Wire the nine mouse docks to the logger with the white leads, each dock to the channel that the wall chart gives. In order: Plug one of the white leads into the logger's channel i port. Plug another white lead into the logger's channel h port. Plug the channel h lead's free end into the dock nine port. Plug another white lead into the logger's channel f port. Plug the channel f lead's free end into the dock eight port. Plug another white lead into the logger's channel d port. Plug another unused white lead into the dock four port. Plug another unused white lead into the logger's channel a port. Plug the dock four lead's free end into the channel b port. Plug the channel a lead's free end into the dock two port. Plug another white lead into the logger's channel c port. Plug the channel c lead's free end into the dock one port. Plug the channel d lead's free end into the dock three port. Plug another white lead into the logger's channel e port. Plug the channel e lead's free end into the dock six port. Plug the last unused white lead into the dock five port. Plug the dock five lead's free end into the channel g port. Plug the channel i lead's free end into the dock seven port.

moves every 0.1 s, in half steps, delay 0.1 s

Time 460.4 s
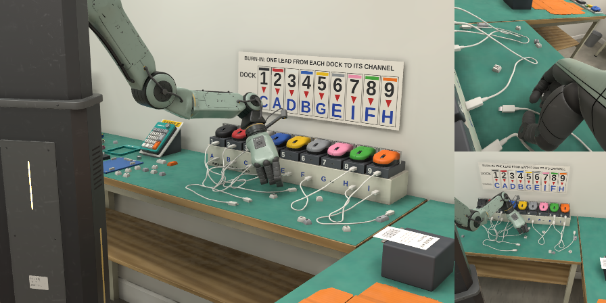C514 R541635678532594508501508400008t522537629i524575631m508552589r486549580e451560655

R516494501496482507500t501501500
R509496501498490503500
hold
hold
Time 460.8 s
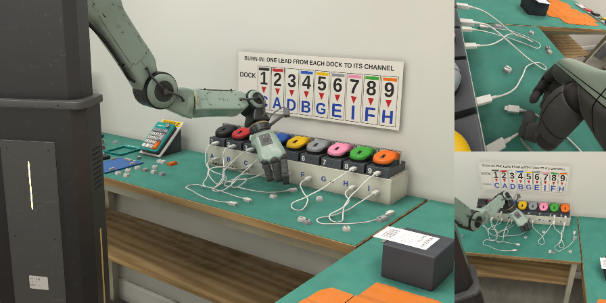C514 R543634678528596509510506401007t522538629i524575631m508552589r486549580e451560655

R509506501500492500500
R519512500500482500500
R524518499500476500500
R523522501500474500500t499500500
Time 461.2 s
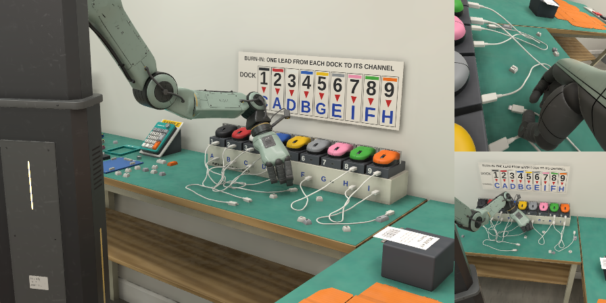C514 R547636678527596512521506403007t523538629i524575631m508552589r486549580e452561654

R516528501501480498500
R509532501501488498500
R503522499
hold
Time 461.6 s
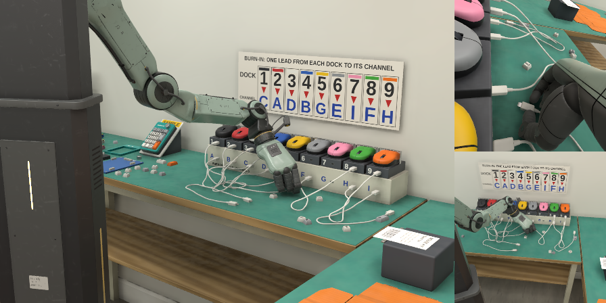C514 R549642679526595515531507405006t522538629i524575630m508552589r486549580e452560653

hold
R497500501t500501500i500498500
Rt500504500i500495500
R498500499i501495500
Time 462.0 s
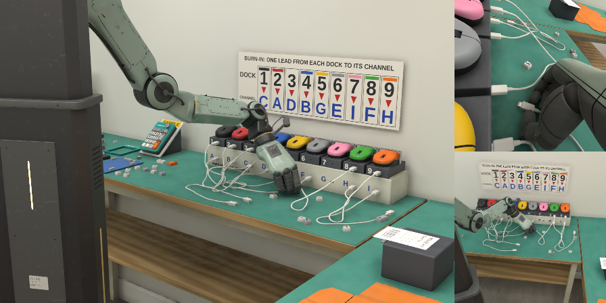C514 R549642678526595515531507405005t522539629i524573631m508552589r486549580e452561653

Rt500504500i501495500
Rt500502498i500497498
R499498502t501510494i502489494m500500497r500500497
R499490502t502518490i503482490m501500496r500500496
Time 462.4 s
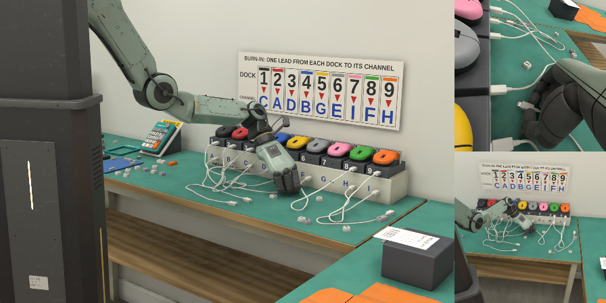C514 R549642678526595515531507405000t522542628i524570630m508552589r486549579e452561653

R500478500t503520489i504480488
R503458499498496499500m500500496r500500496
R507438497498490499500t502520489i501480487m500500496
R508416495498484499500m500500496r500500497
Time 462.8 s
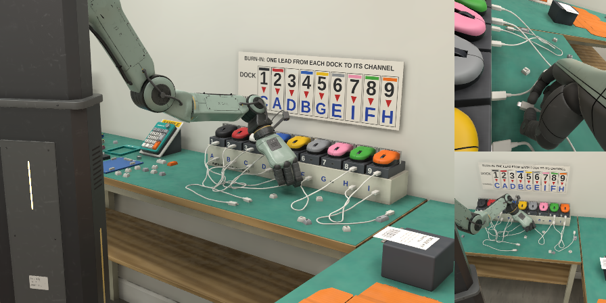C514 R549633678526595515535506406000t521542628i525570631m508552583r487549574e449563651

R510402495496478499500m500500496r500501497
R513406494494474498500
R518424495495470497500m500500496r500501497
R518478495495468497500
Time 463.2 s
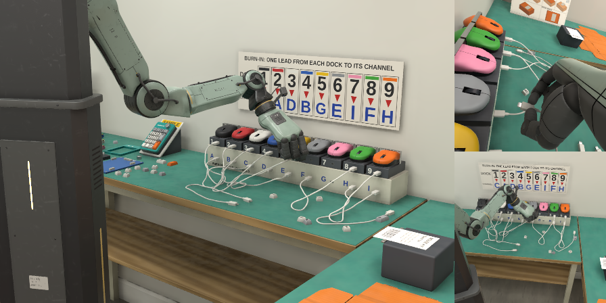C514 R553612677524596517555502416000t521543628i525570631m508552578r486550571e446565647

R518528495495466497500m500501497r500501497
R515544495497472498500
R510536495498480496500
R505520496m500501499r500501499
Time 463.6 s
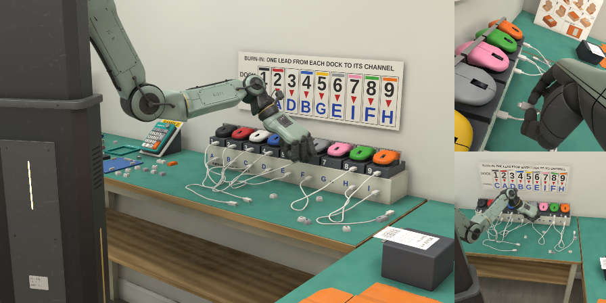C514 R555620676522596519569498428000t521543628i525570631m508553576r486551568e443567643

R501506498501496498500
R500500500
hold
hold
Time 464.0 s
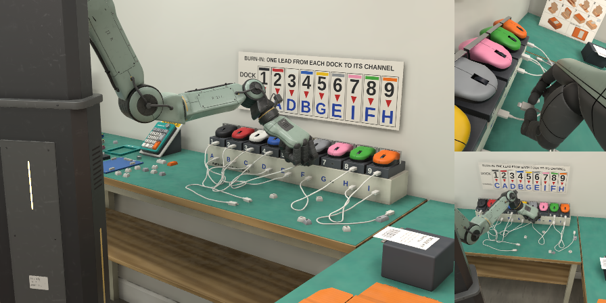C514 R556621676522596520570499429000t521543628i525570631m508554576r486551568e443567643

hold
R512498518504500498500
R524498532508502495500
R524498530
R515498517
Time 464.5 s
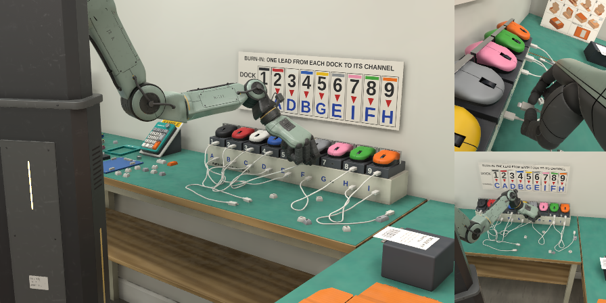C514 R559620681524594523569500428000t521543628i525570631m508554576r486551568e446565645

R508498510
R505498508
R506498506
R506498506
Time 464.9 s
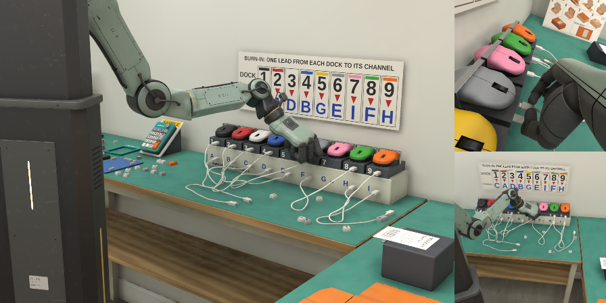C514 R561620683524594522569500428000t521543628i525570631m508554576r486551568e448564647

hold
hold
R505500508501502498500
R506500509500504496500
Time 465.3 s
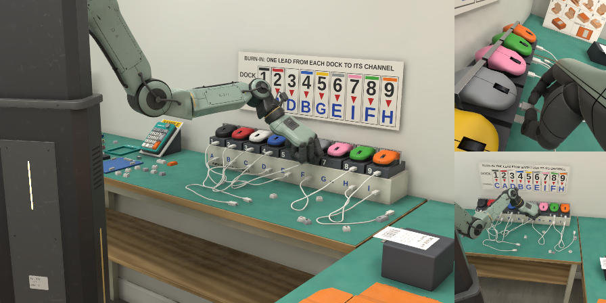C514 R561621683524594522569500427000t521543628i525570631m508554576r486551568e448564647

R507498512
R508498513
R510498514
R510498514
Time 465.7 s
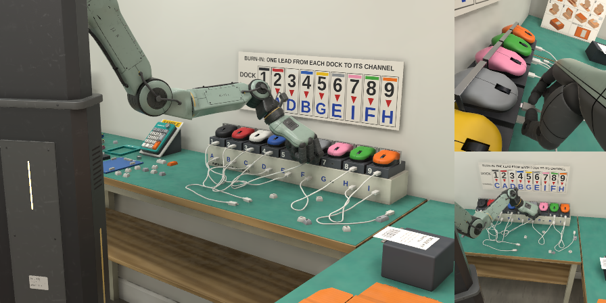C514 R562621684526594522568499426000t519543628i525570631m508554576r486551568e449564648

hold
hold
hold
hold
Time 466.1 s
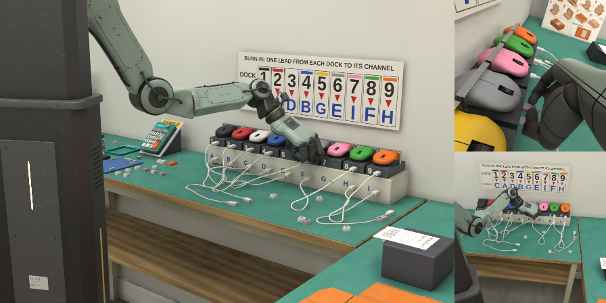C514 R562620684526594522568499426000t519543628i525570631m508554576r486551568e450563648

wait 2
R504500505t504510495i502489494
R502500504t500501500i500499500
R501500503t500499500i500501500
R499500502
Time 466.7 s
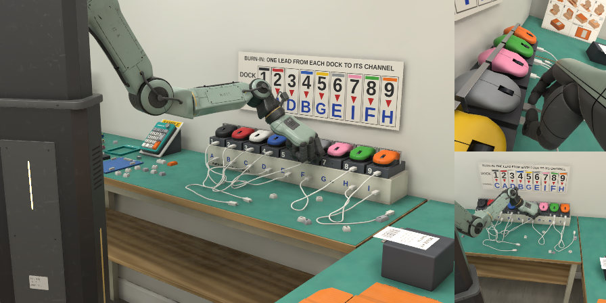C514 R562620685526594522568498427001t519542628i524571632m508554576r486551568e449563648

R498500499t500498500i500501500
R497498498i500501500
R498488496t500496500i499503500
R493480496500502500500t500497500i499503499
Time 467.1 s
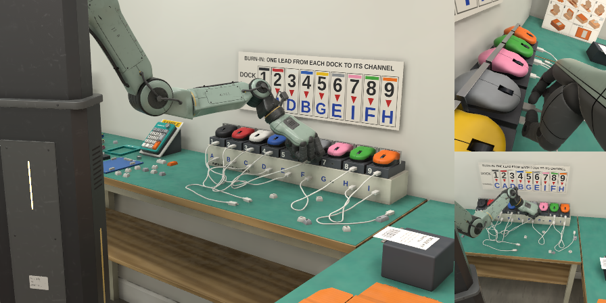C514 R562618684526594522568498427006t519539628i524573632m508554576r486551568e449564648

R477486488500510500500t501498500i500503499m500499503r500499502
R459498478500518500500t502500500i500501499m500498508r500498506
R438510467502526501500t503500501m500498509r500497508
R425518461502532501500i500499500m500499509r500498508
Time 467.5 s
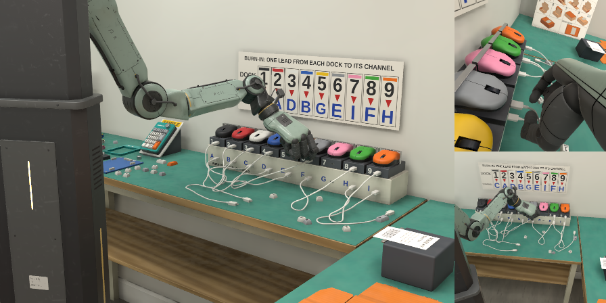C514 R551619678529594519556500417006t521538629i524575631m508552584r487549574e443567645

R418522457502534501500m500500506r500499506
R417522458502536501500t501500500m500501504r500500504
R418522457502536501500
R418522457502536501500
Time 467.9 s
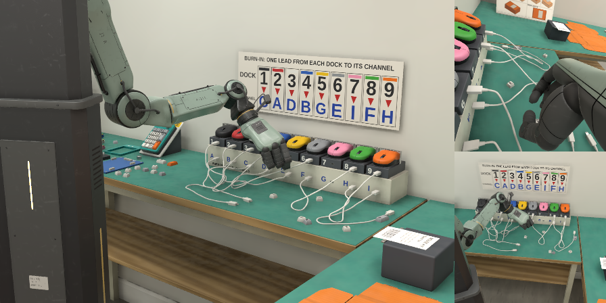C514 R533623668534593512532501405006t522538629i524575631m508553589r486548579e431571641

R418522457501536503500m500500501
R418522457501536503500
R418522457502536501500
R418522457500536500500
